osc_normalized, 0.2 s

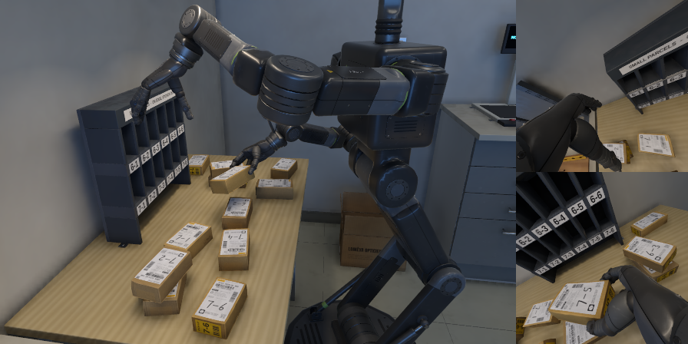R 380 -173 933, 50 68 -54, 66 -70 -26, 72, tips 14 3 124, 24 89 125, 6 90 125, -10 41 58, -21 40 52. L 566 94 1203, 0 0 -100, -100 0 0, 96, tips 15 12 123, 21 -106 124, 4 -106 125, -13 -107 122, -28 -104 102. Base. Camera 416 949 1412, -8 -92 -40, -100 9 -3

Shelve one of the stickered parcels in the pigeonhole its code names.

[0.003, -0.249, 0.068, 0.215, 0.165, -0.261, -0.19, 0.000, 0.000, 0.000, 0.000, 0.000, 0.000, 0.000, 0.000, 0.000, 0.001, 0.006, -0.009, 0.000, 0.000, 0.000, 0.001, -0.002, 0.000, 0.000, 0.000, 0.000, -1.00, 0.000, 0.000, 0.000, 0.000, 0.000, 0.000, 0.000, 0.000, 0.000, 0.000, 0.000, 0.000, 0.000, 0.000, 0.000, 0.000, 0.000, 0.000]
